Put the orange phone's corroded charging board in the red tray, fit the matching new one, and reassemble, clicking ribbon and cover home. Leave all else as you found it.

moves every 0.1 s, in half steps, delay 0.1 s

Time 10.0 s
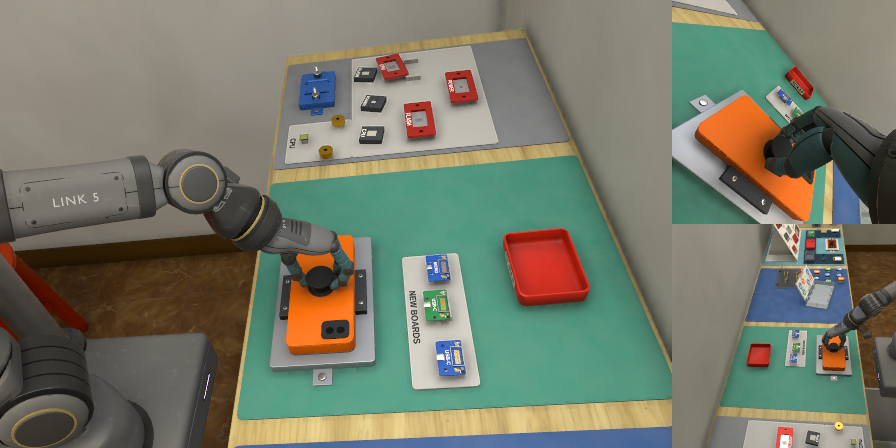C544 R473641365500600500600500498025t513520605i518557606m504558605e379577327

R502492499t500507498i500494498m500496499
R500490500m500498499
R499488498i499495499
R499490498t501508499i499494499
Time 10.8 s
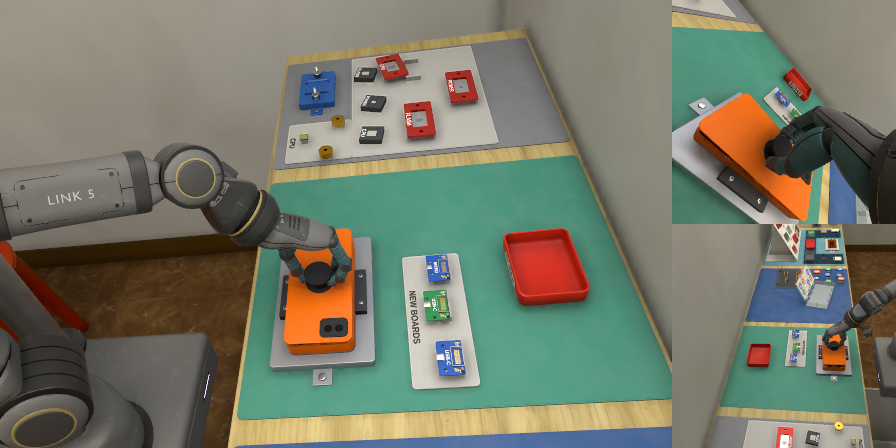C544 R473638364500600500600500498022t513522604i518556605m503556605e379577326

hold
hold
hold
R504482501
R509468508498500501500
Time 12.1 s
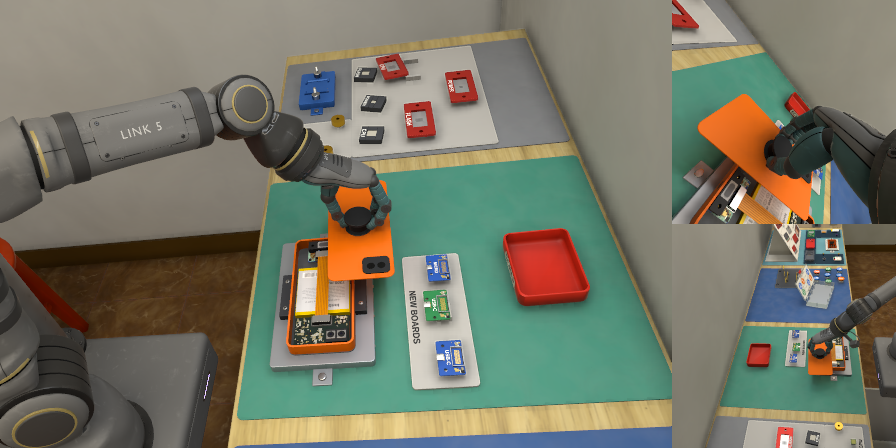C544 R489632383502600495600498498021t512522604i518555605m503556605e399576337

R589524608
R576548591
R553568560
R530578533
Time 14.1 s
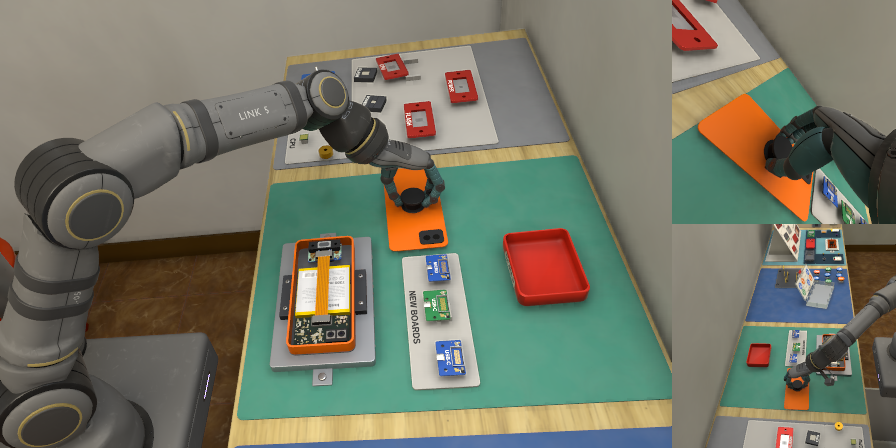C544 R506648405503600495600497498027t512519604i518558605m503558605e422586352

Rt501487500
Rt501488500
Rt501492500
hold
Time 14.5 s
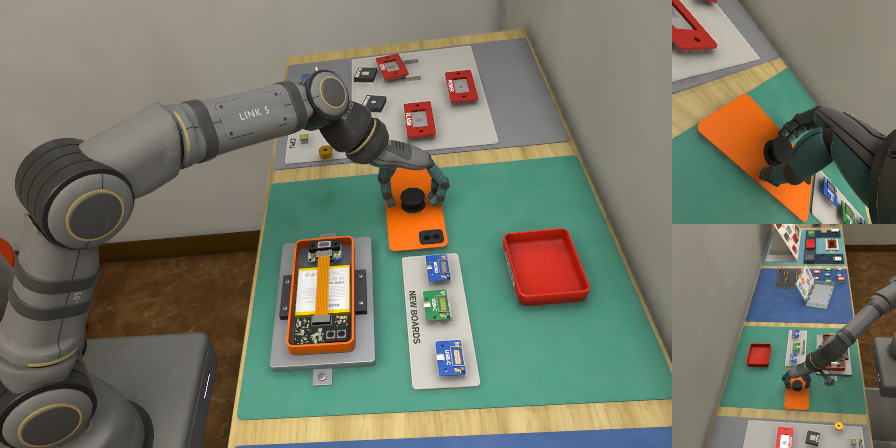C544 R506648405503600495600497498049t513506604i518568605m503568605e422586352

R499498498
R499486498t500499500
R499474498t500501500
R501458498t500504500
R501454498t500506500
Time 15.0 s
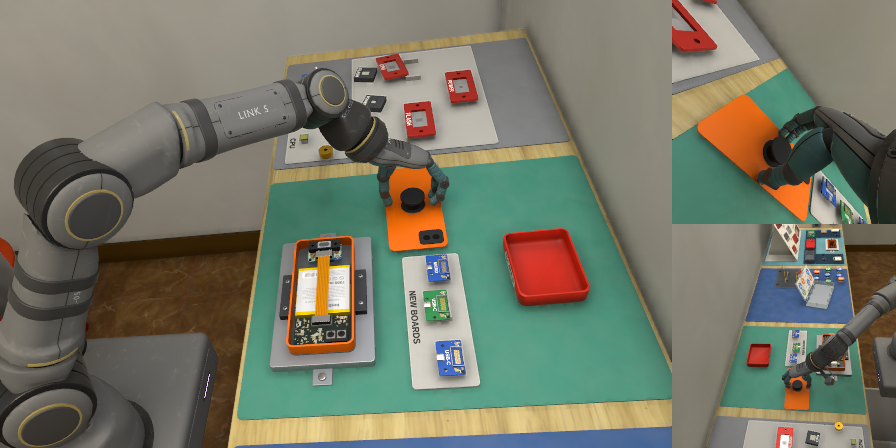C544 R506646405503600495600497498052t513504604i518568605m503568605e422586352

R501462498
hold
hold
hold
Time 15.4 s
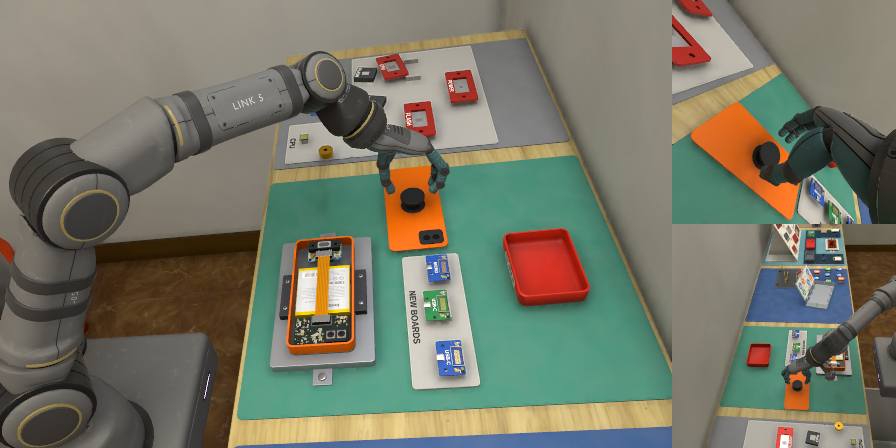C544 R506641405503600495600497499047t513509604i518568605m503568605e421585352

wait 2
Ri499501500
Rt499496501i498506501m500492498
Rt499488501i497513501m501476483
Rt499483499i496515499m502471468
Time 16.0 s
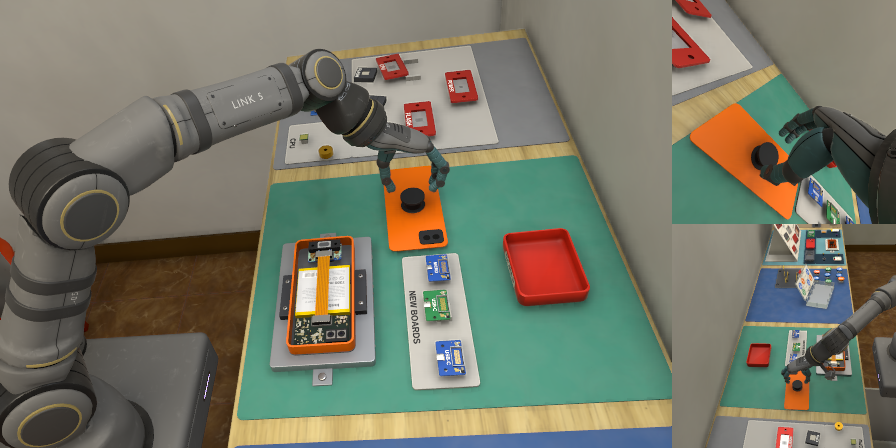C544 R506640405503600495600497498047t513509604i517570606m503567605e421585352

Rt500485498i496513497m502479463
Ri498508498
hold
Rm500499496
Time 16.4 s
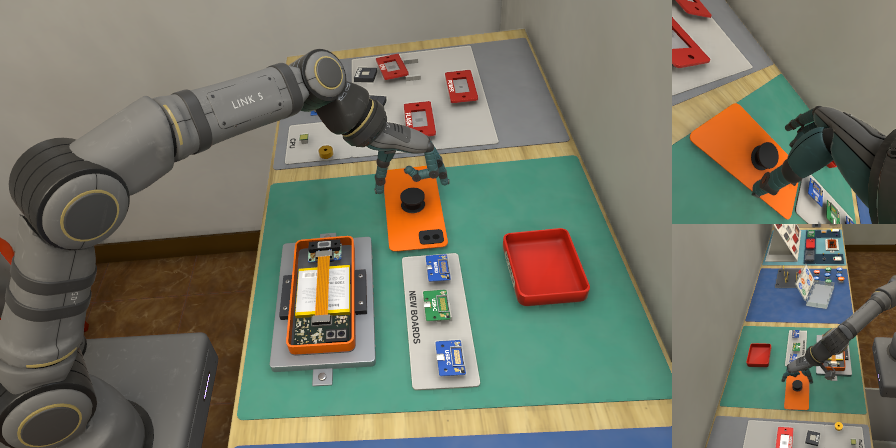C544 R506640405503600495600497498059t512491604i513587604m505537567e421585352

hold
hold
R490494488t501508500i500495501
R480488474t501512496i500490498
R468482459502502499500t500515490i500488494
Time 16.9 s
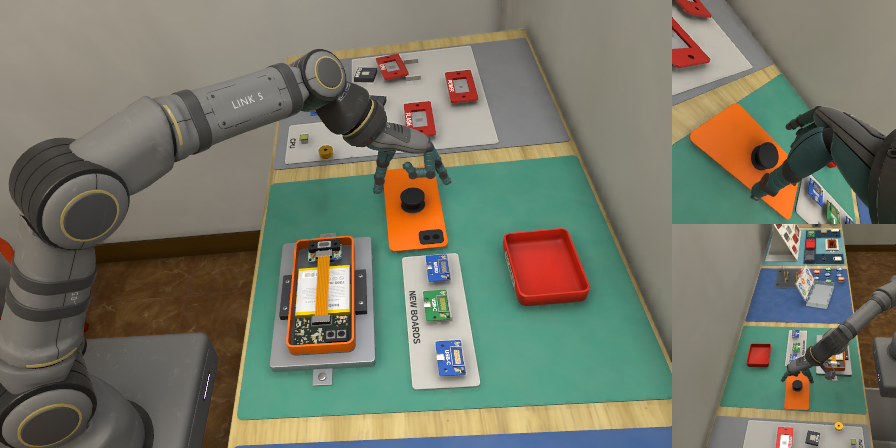C544 R506640404503600495600497499058t513492604i513587604m505536563e421585351

R458478448t500513488i500487487
R452476441502502501500t500511491i500489489
R449478438502500501500t500511495i500490493
R448482434t501509498i501490498
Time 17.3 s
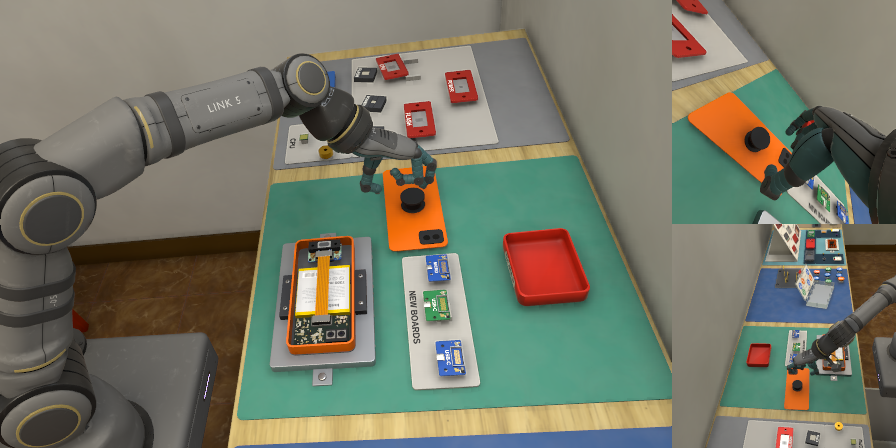C544 R501638398504600496600496498031t513510593i513570594m505536563e414581346

R446488434502500501500t501510499i501489500
R445492433t501509499i501488500
R445496433502500501500i501494500
R445498433502500501500i501495500
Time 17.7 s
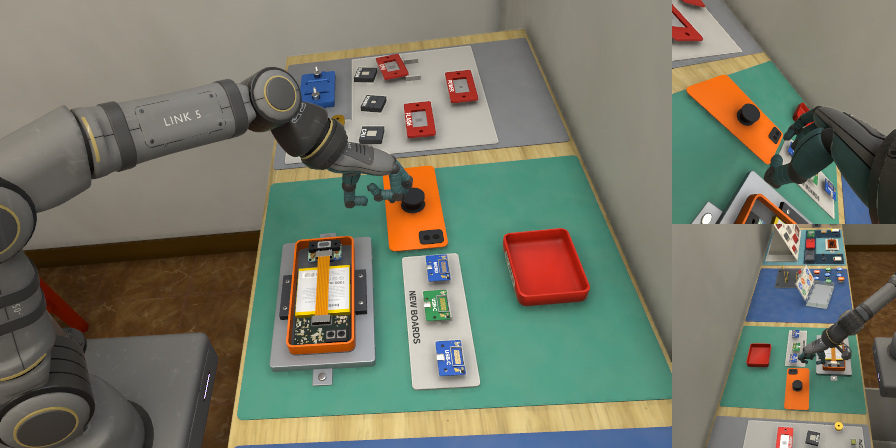C544 R493635389503600497600497498013t514521591i514557592m505536563e404577340

R446498434t500505500i500496500
R448498434t499496500i500496499m500500499
R448500434502500501500t500497500i500498500m500501500
R447500432t500501500
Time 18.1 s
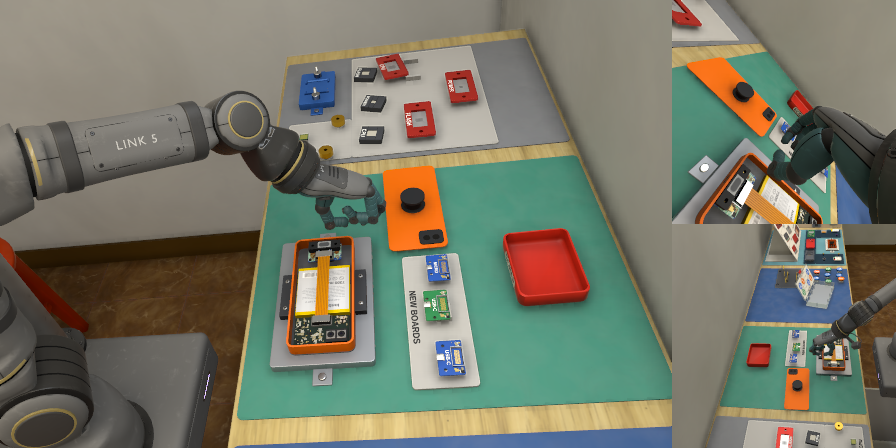C544 R485635379503600498600497498005t514526590i515551592m505536562e393575334

R448504434503500503500
R452514441t500504500
R461528451t500501499i500498499e456510469
R474536466t501503498i501495497m500500498
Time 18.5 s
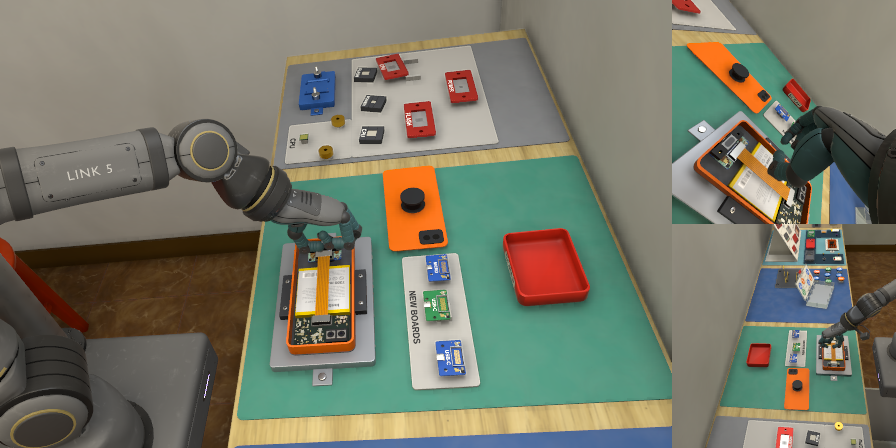C544 R477636370503600500600497498005t514526590i515551592m505537562e382576329

R486538481501500502500t501500500i500500499m500499500
R493530491t500501501i500502501
R499518496m500500501
hold
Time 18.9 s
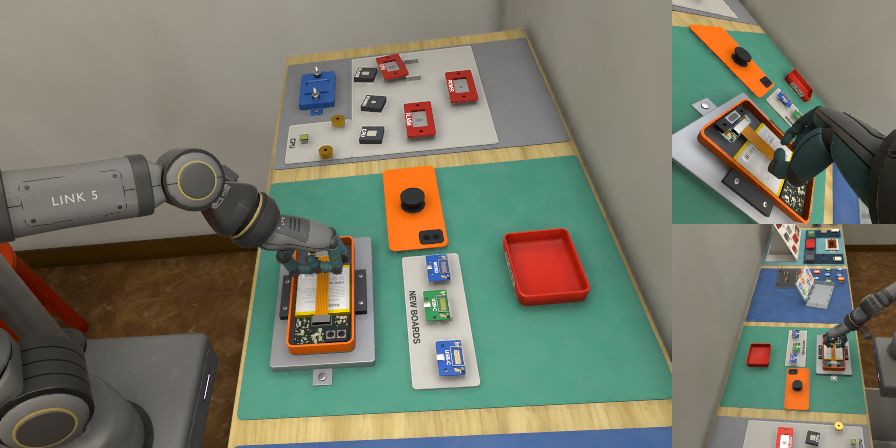C544 R473641366502600500600498498002t515528590i515549591m505536562e379577326

hold
hold
hold
R502506499
R502514499
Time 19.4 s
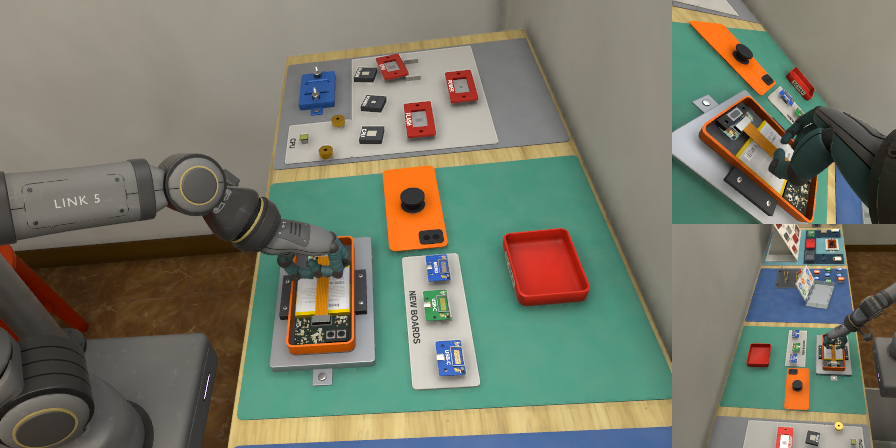C544 R473642365502600500600498498003t515528591i515551592m505537562e379577326

R502520499501500498500
R502524499
R502522499
R502520499
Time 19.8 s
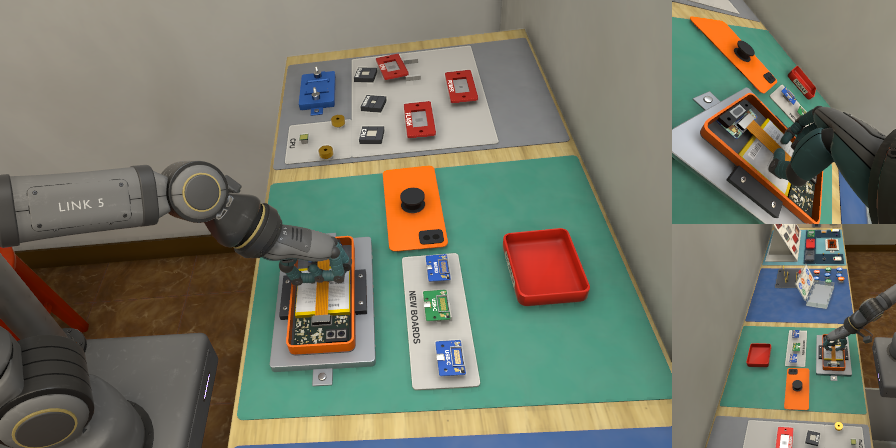C544 R473645365503600500600497498003t515528591i515551592m505537562e380577327

R502516499
R501512498
R501508498
hold
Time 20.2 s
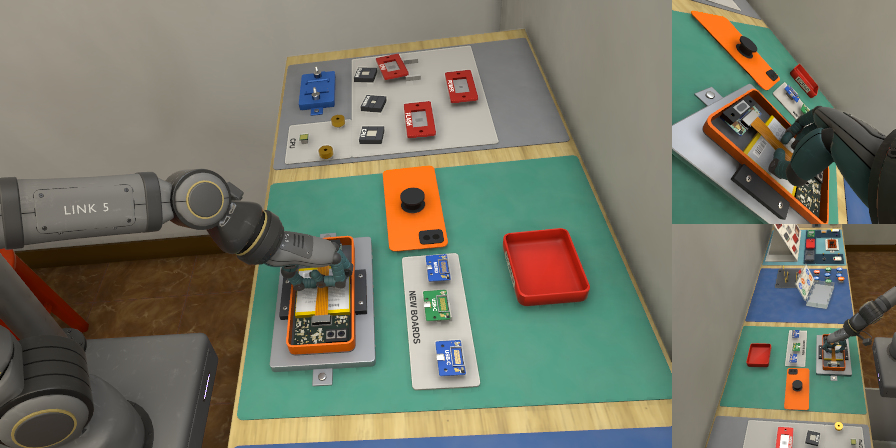C544 R473647366503600500600497498003t515528591i515551592m505537562e380577327

hold
hold
Rt500505500
hold
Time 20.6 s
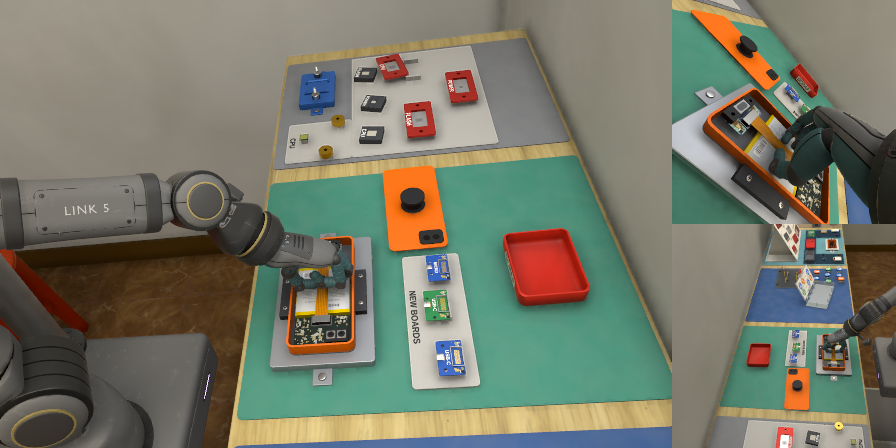C544 R473647365503600501600497498003t515528591i515551592m505537562e380577327

Rt500500499
Rt501503498i501495498m500500499
Rt501508495i501491495m500500497
Rt502512494i502489494
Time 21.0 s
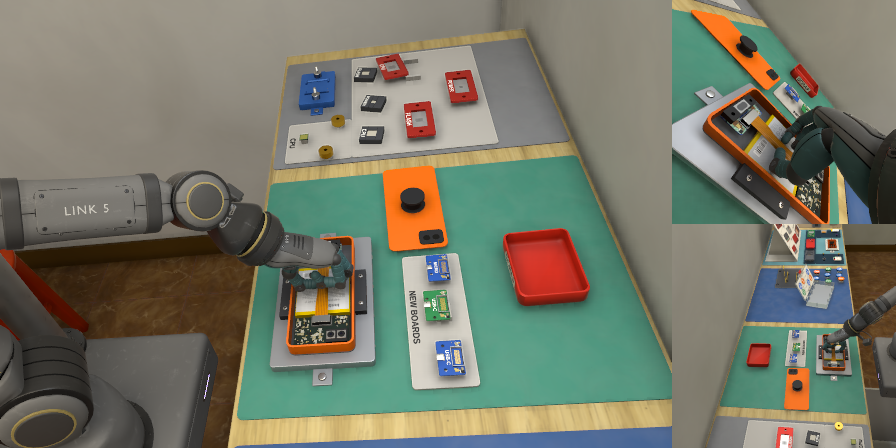C544 R473647365503600501600497498002t515529591i516551592m505537562e380577327

Rm500500497
Rt501510495m500500497
Rt500508496i500493497
Rt500506497i499495499m500500497
